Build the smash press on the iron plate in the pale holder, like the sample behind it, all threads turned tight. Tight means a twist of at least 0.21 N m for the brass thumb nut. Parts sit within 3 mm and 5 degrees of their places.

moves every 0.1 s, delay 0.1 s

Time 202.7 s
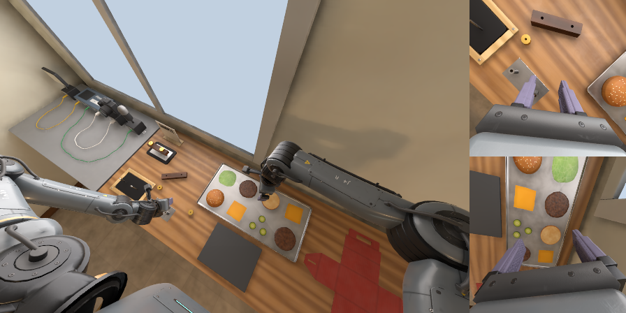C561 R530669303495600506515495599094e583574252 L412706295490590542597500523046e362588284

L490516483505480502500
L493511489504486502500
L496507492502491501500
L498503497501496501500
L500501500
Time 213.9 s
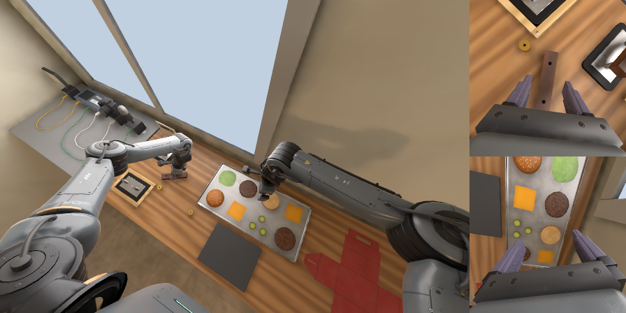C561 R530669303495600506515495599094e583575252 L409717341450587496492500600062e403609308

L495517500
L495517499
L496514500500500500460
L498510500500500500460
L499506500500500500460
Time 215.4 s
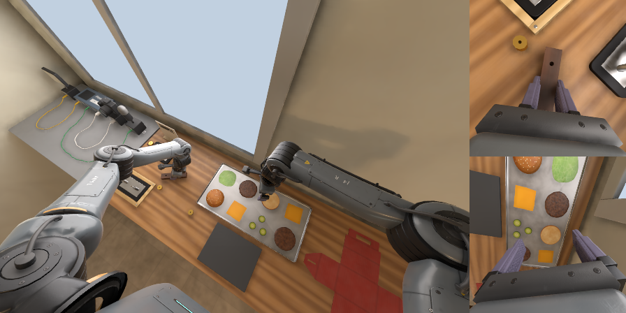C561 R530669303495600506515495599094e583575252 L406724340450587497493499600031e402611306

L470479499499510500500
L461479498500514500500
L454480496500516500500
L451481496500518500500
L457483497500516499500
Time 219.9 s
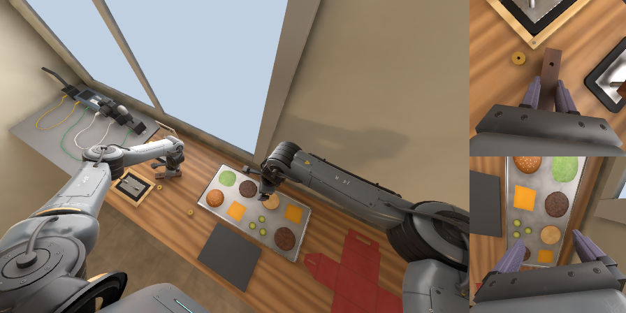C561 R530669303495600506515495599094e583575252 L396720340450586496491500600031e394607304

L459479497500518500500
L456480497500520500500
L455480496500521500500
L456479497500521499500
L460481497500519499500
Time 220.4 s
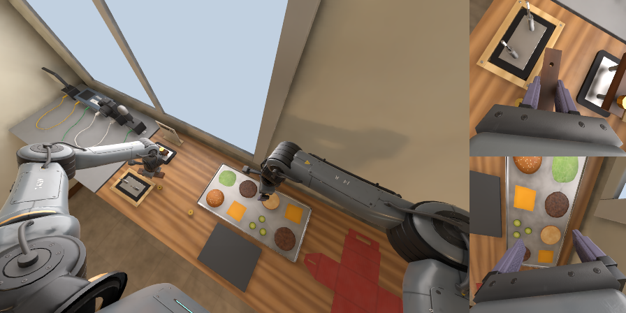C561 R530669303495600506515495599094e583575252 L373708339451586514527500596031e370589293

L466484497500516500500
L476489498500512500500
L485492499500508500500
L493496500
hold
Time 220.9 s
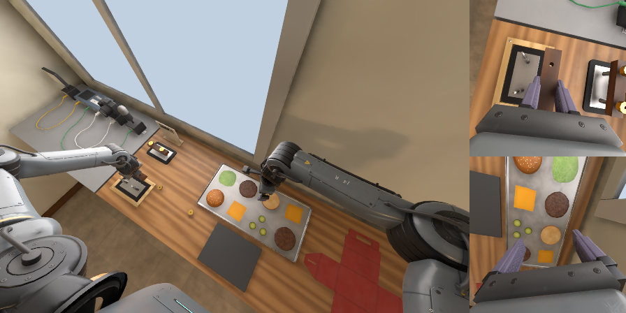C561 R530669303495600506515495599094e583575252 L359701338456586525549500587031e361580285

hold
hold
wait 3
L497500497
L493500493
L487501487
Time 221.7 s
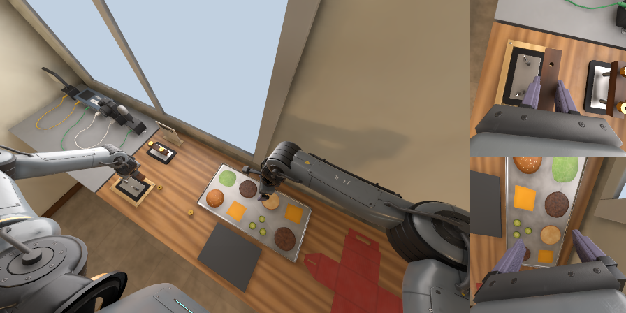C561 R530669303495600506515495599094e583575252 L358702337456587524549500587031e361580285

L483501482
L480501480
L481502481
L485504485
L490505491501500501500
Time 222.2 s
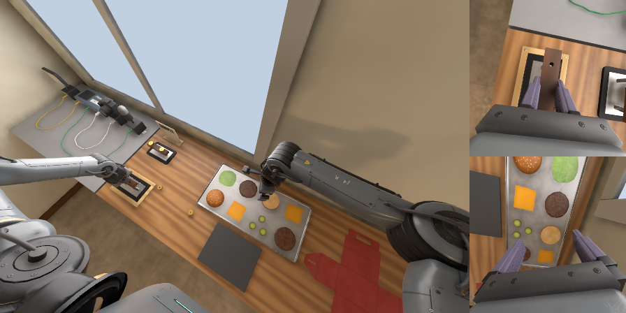C561 R530669303495600506515495599094e583575252 L349703327456587524549500587031e358575281

L495506496
L499507499
L500507500
L500508500
L500507500
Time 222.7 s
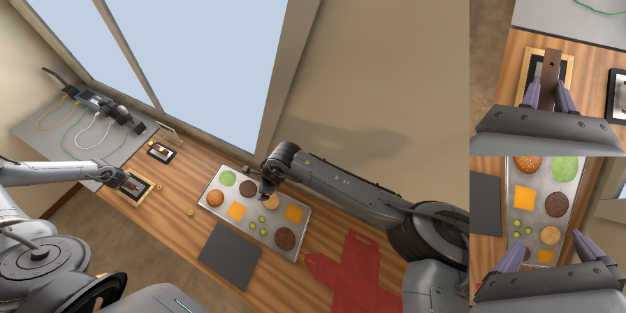C561 R530669303495600506515495599094e583575252 L347706326456586525549500587031e358577281

L501506500
L500504500
L500503500
hold
hold
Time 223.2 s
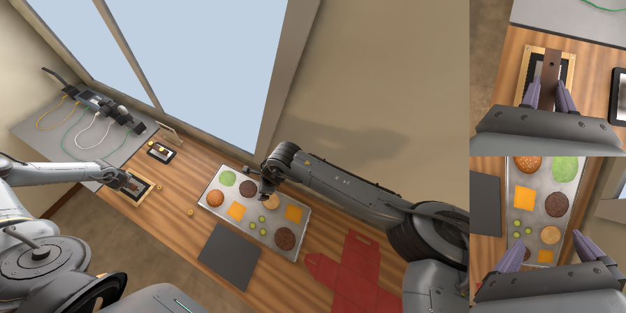C561 R530669303495600506515495599094e583575252 L347709326456586525549500587031e359579282

hold
L500503500
L500506500
L500508500
L500509500500500500531
L500507500
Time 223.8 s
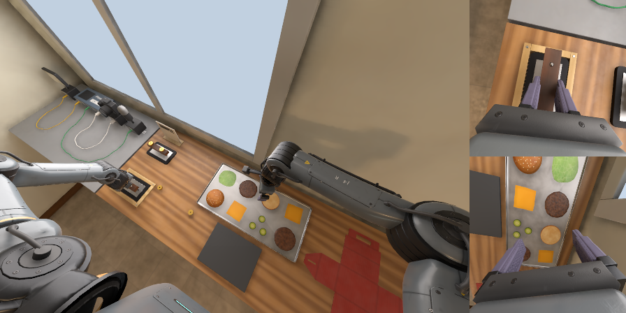C561 R530669303495600506515495599094e583575252 L347712326456586525549500587031e361582283

L500504499
L500502500
L500501500
hold
hold
hold
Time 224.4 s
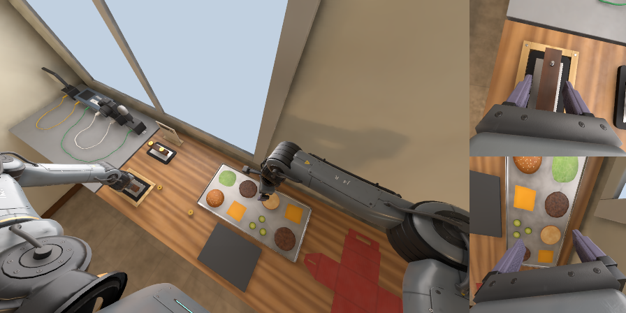C561 R530669303495600506515495599094e583575252 L347714326456586525549500587062e361583284

hold
L502496499
L505491498500500499488
L511484496499498498500
L518480495498495497500
L527481496497490493500
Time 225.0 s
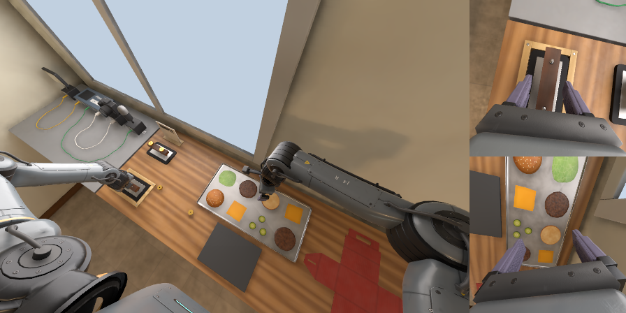C561 R530669303495600506515495599094e583575252 L351709324457587523547500588062e359578282

L534485496495485489500
L539496496494482486500
L542508497495479485500
L544519499497478484500
L543526500498479483500
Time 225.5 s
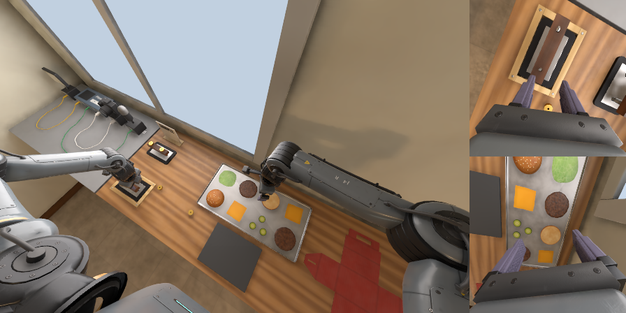C561 R530669303495600506515495599094e583575252 L371706322474596505517499599050e361580285

L540526499499481484500e511515512
L535522500500483486500
L525515502501487490500
L514511499500492494500
L507505500500496497500
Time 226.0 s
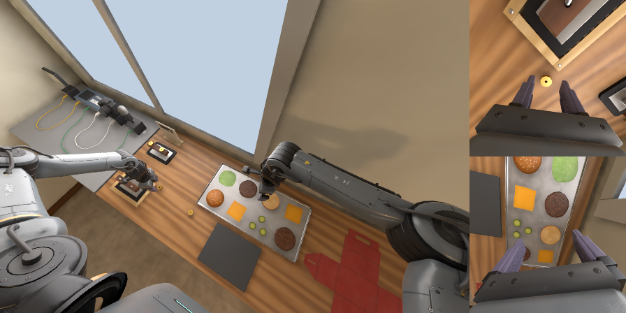C561 R530670303495600506515495599094e582575252 L389718322498600500485500599050e366587289

L503501501
hold
hold
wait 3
L500503500
L500507500
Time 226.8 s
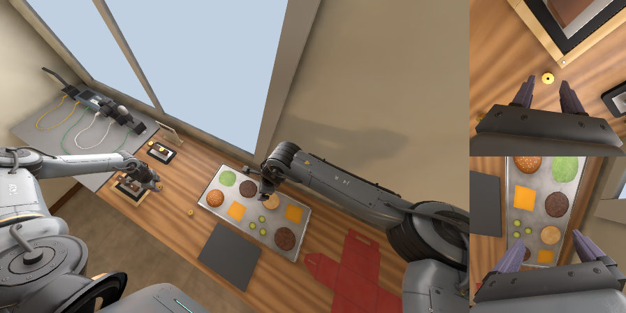C561 R530670303495600506515495599094e582575252 L390719322500600500483500599050e366587289

L500511500
L500514500
L500515500
L500513500501500499460
L500509500501500499460
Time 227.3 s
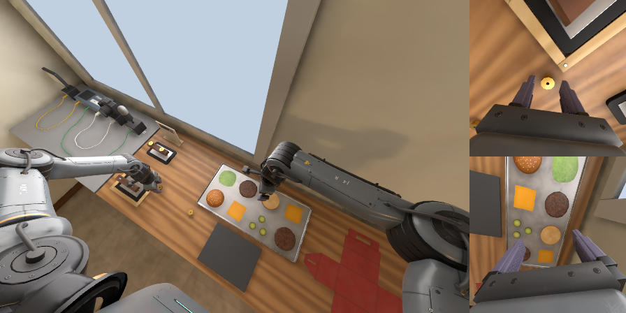C561 R530670303495600506515495599094e582575252 L390726322500600500483500599050e369592291

L499505499500500500460
L501502500500500500460
L501501500500500500471
hold
hold
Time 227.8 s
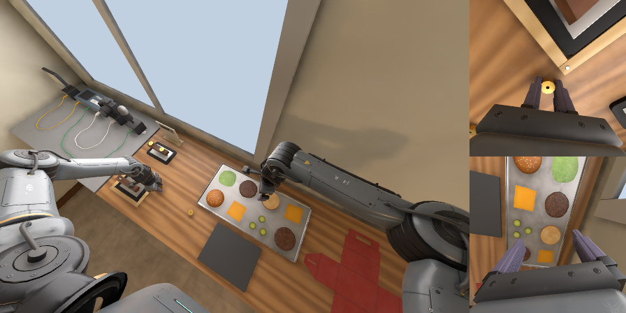C561 R530670303495600506515495599094e583575252 L390728322500600500483500599027e369593291

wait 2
L500497500
L499492500500498500500
L495485501500491500500
L489479501500483500500
L481474500500471500500
L475472500500460500500
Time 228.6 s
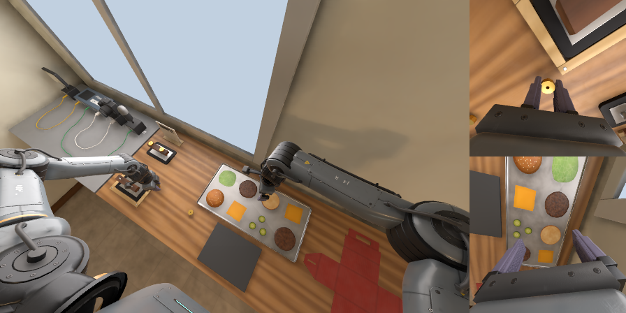C561 R530669303495600506515495599094e582575252 L387720322500600500465500594027e364586287

L471472500500453500500
L469473499499450500500
L468475499499449500500
L468478500500449500500
L468485500500453500500
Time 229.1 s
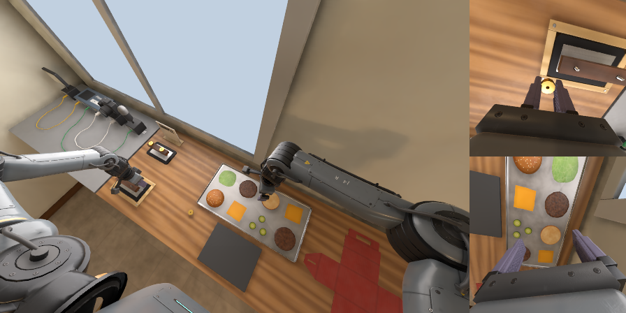C561 R530670303495600506515495599094e583575252 L372707322500600500408500538027e359576282

L470491500500458500500
L477496500500469500500
L485499500500481500500
L492500500500491500500
hold
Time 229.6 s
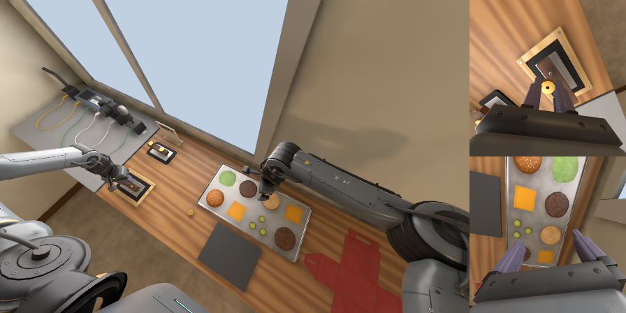C561 R530670303495600506515495599094e583575252 L358702322500600500404500470027e357571279

hold
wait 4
L501501499
L501502498
L501503495
L502505494
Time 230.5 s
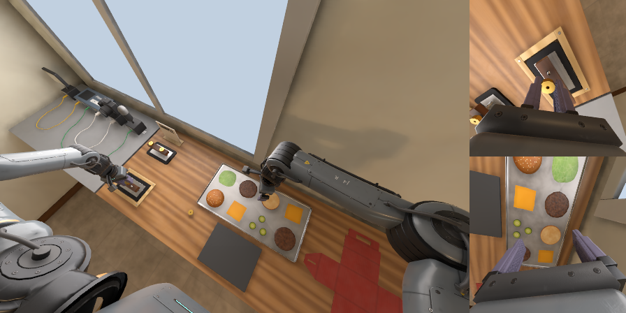C561 R530670303495600506515495599094e583575252 L358703322500600500405500470027e357571278

L502506494
L502506495
L501506497
L500506499
L500505500
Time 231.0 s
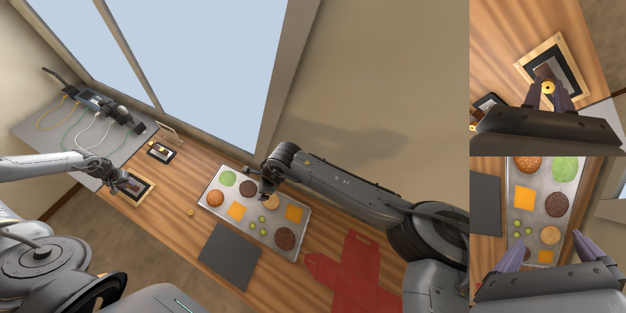C561 R530670303495600506515495599094e582575252 L359706319500600500405500470027e357572279

L500503500
L500502500
hold
L500501500
hold
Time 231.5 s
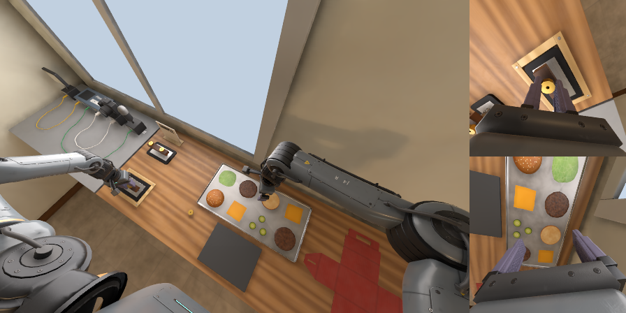C561 R530670303495600506515495599094e583575252 L359708319500600500405500470027e357573280

hold
hold
L500501500
L500502500
L500503500
L500503500500503500500
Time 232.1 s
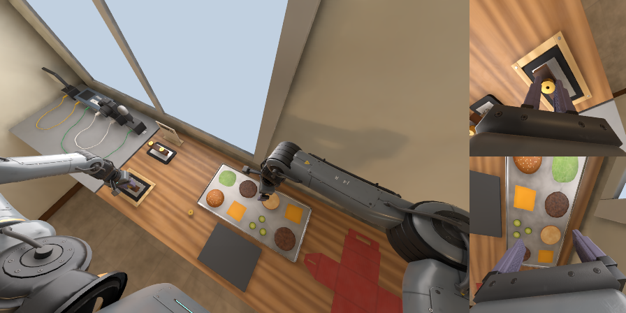C561 R530670303495600506515495599094e583575252 L359708319500600500405500470027e358574280

L500502500500522500500
L500501500501542500500
L500501500501551500500
L500501500500552500500
L500501500500552500500
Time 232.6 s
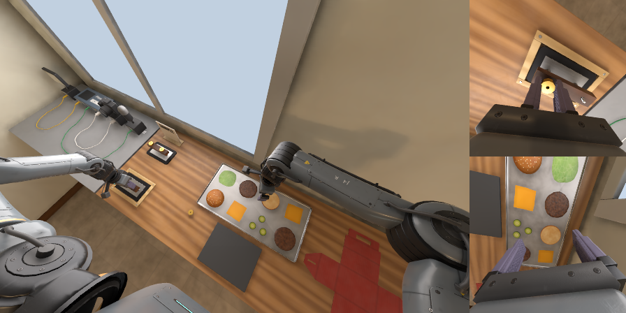C561 R530670303495600506515495599094e583575252 L359709319500600500408500540027e358574280

L499501500500553500500
L499501500500553500500
L499501501500552500500
L500501501500552500500
L500501501500553500500
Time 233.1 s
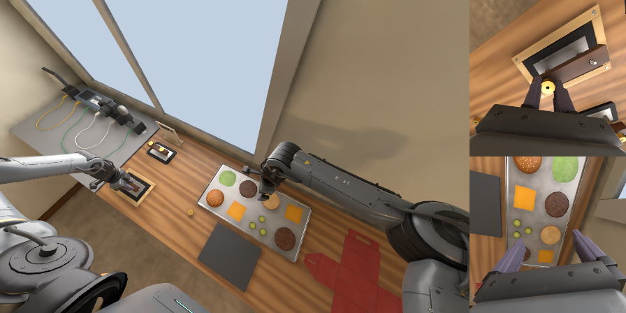C561 R530670303495600506515495599094e582575252 L359709319500600500484500599027e358574280

L500501501500553500500
L500501501500552500500
L500501501500552500500
L500501501500552500500
L500501501500552500500
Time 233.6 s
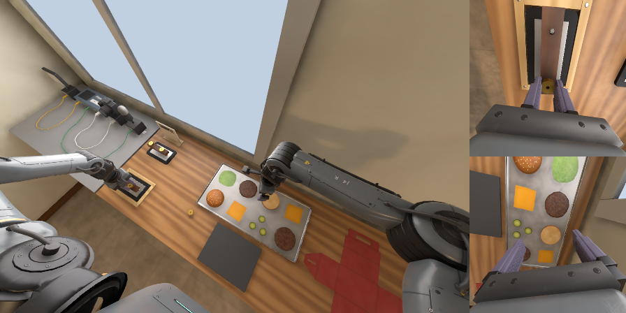C561 R530670303495600506515495599094e582575252 L359709319500600500574500568027e358574280

L500501501500553500500
L500501501500553500500
L500501501500552500500
L500501501500552500500
L500501501500552500500
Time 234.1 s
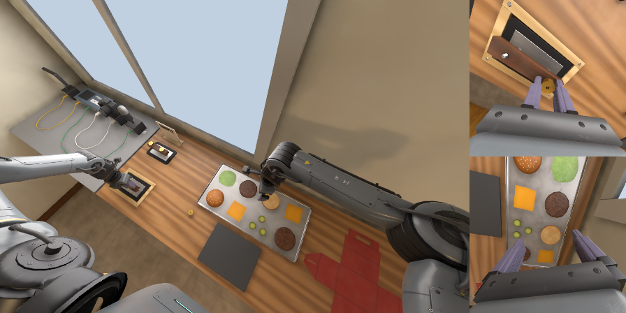C561 R530670303495600506515495599094e582575252 L359709319500600500599500485027e358574280

L500501501500552500500
L500501501500552500500
L500501500500553500500
L500501500500553500500
L500501500500552500500
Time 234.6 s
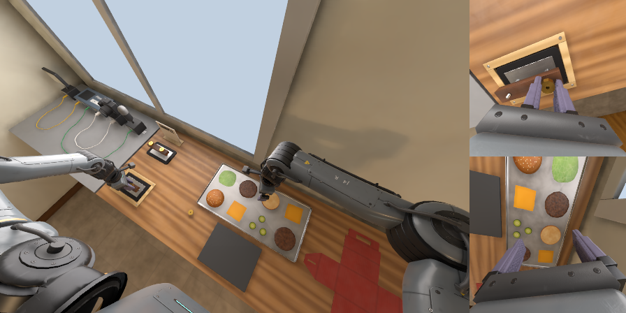C561 R530670303495600506515495599094e582575252 L359709319500600500541500409027e358574281

L500501500500549500510
L500501500500534500509
L500501500500517500500
L500501500500507500500
hold
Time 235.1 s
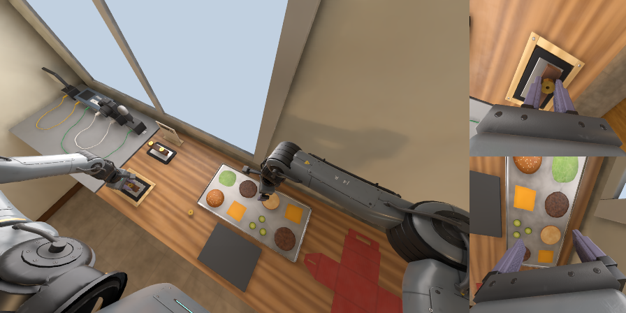C561 R530670303495600506515495599094e583575252 L359709319500600500478500402036e358574281

hold
hold
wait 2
L500500500500478500500
L500500500500456500500
L500500500500449500500
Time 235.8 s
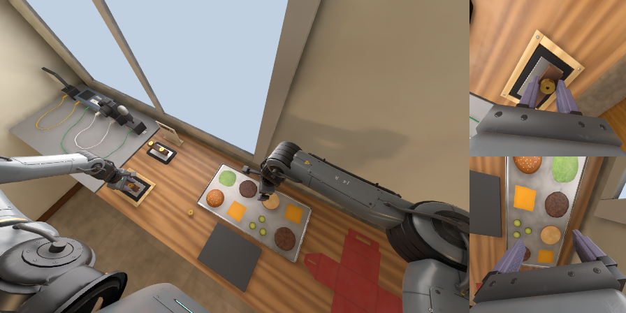C561 R530669303495600506515495599094e583575252 L359709319500600500511500401036e358574281

L500500500500448500500
L500500500500448500500
L500500501500448500500
L500500501500449500500
L500500500500449500500
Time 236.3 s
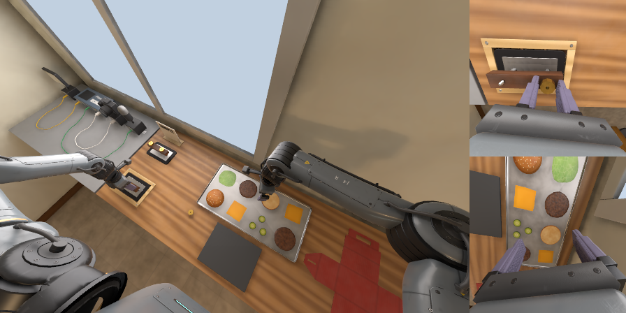C561 R530669303495600506515495599094e582575252 L359709319500600500589500454036e358575281

L500500500500448500500
L500499500500448500500
L500500500500448500500
L500500500500448500500
L500500500500449500500
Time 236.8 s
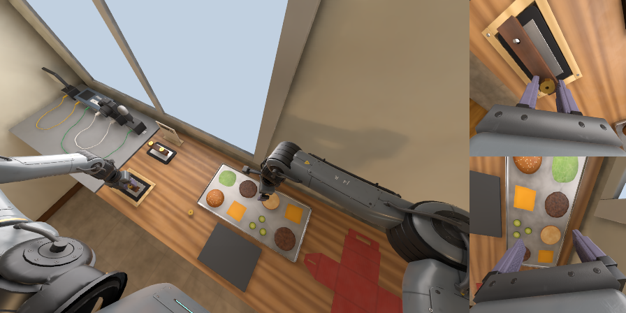C561 R530670303495600506515495599094e583575252 L359709319500600500592500540036e358574281

L499500500500449501500
L500500499500448501500
L501500499500448500500
L500500500500448499500
L499500500500448500500
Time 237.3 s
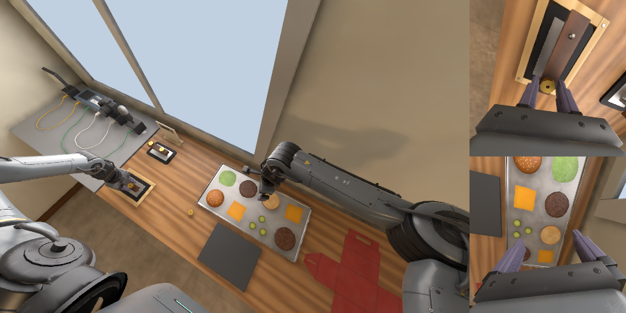C561 R530670303495600506515495599094e582575252 L359709319500600500508500600036e358574281

L499500500500449500500
L500500500500449500500
L500500500500448500500
L501500500500448500500
L500500500500448500500
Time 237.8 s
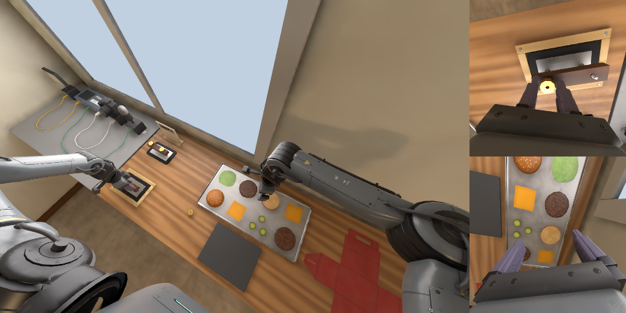C561 R530670303495600506515495599094e583575252 L359709319500600500422499562036e358574281

L500500500500448500500
L500500500500448499500
L500500500500452499464
L499500500500467500500
L500500500500484500500
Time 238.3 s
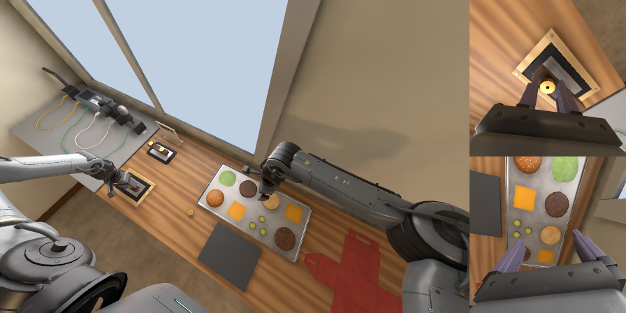C561 R530670303495600506515495599094e582575252 L359709319500600500402500481032e358574281

hold
L500500500
hold
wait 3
L500500500500522500500
L500500500500544500500
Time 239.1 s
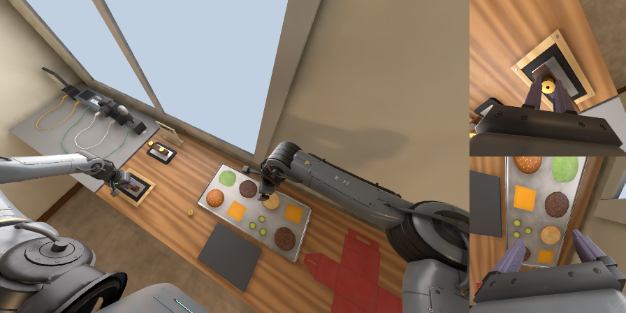C561 R530670303495600506515495599094e582575252 L359709319500600500402500481025e358574281

L500500500500551500500
L500500500500551500500
L500500500500552500500
L500500500500552500500
L500500500500552500500
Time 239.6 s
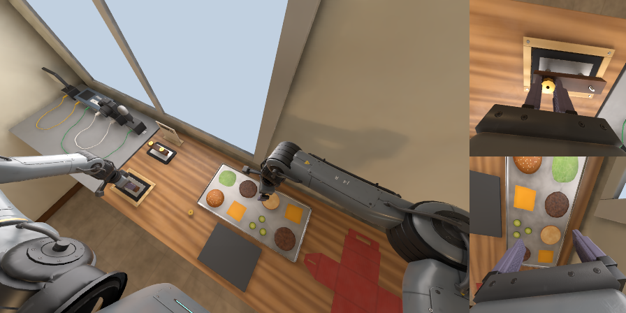C561 R530669303495600506515495599094e583575252 L359709319500600500429500570025e358574281

L500500500500551500500
L500500500500551500500
L500500500500552500500
L500500500500552500500
L500500501500552500500
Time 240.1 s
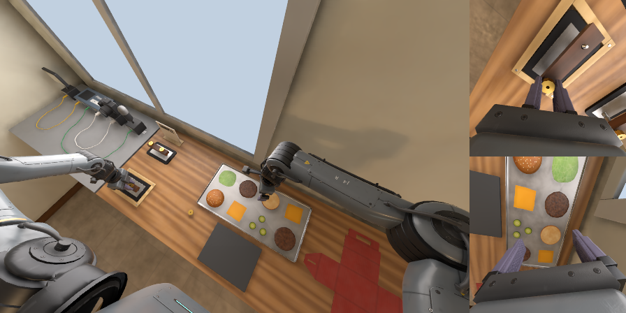C561 R530670303495600506515495599094e583575252 L359709319500600500518500598025e358574281

L500500501500552500500
L500500501500552500500
L500500501500552500500
L500500501500551500500
L500500501500552500500
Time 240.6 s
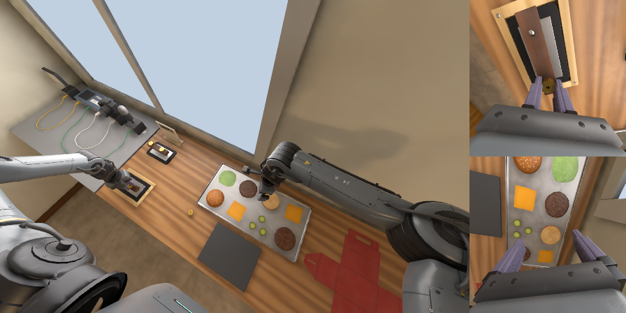C561 R530670303495600506515495599094e582575252 L359709319500600500592500539025e358574281

L500500501500552500500
L500500501500552500500
L500500501500552500500
L500500501500551499500
L500500501500551499500
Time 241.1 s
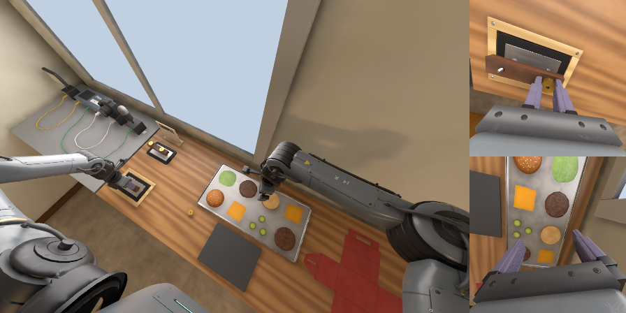C561 R530670303495600506515495599094e583575252 L359709319500600500583500445025e358574281

L500500501500552500500
L500500501500552500500
L500500501500552500500
L500500501500549500511
L500500501500534500500
